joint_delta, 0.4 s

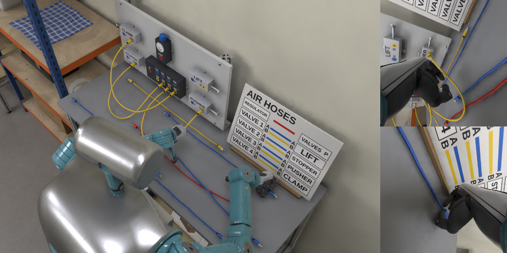R joints 46 12 -47 76 -11 -81 33, 610 -191 -1, 6 -47 -88, 100 0 7, 5, tips 17 32 106, 18 62 108, 6 44 74. L joints 35 25 -40 123 -9 -109 25, 479 232 97, 6 47 -88, -100 -1 -7, 6, tips 18 -32 106, 18 -62 108, 7 -43 74. Torso joints 301. Base. Camera -156 -495 1337, 45 45 -77, 70 -71 0

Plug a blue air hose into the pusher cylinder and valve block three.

R500500499498499502501495t501505500i501492500m500499500 L500500500500500500500501t500500500i499500500m500500500 B500500500
